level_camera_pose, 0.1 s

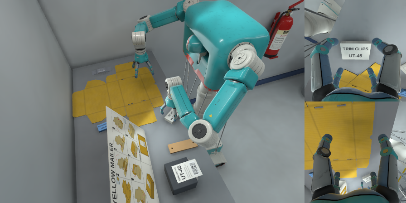R -100 732 907, 1 100 -2, 85 -1 -53, 126, tips 0 -73 123, 72 0 123, 0 72 123, -72 0 123. L 69 835 652, 0 100 1, 14 1 -99, 102, tips 0 58 123, 58 0 123, 0 -57 123, -57 0 123. Base. Camera 891, -4 75 66, 100 6 0
R475683477501600498585499447126t500500500i500500500m500500500r500500500 L517709413500600501514501401102t500500500i500500500m500500500r500500500 B500500500

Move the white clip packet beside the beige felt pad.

L517714413500600501514501401102t500499500
